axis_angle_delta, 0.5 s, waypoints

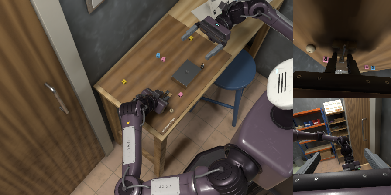R 427 -120 310, 14 99 -7, 98 -15 -11, 110. L 472 0 25, 0 -71 -71, 100 -1 0, 24. Base. Camera 110 508 1361, 28 -31 -91, -77 -64 -2

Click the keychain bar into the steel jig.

right position: 0.0 0.0 0.0; rotation: -0.42 -0.90 -0.07 0.1
left position: 0.0 0.0 0.0; gripper: 0.0
base: 0.0 0.0 0.0
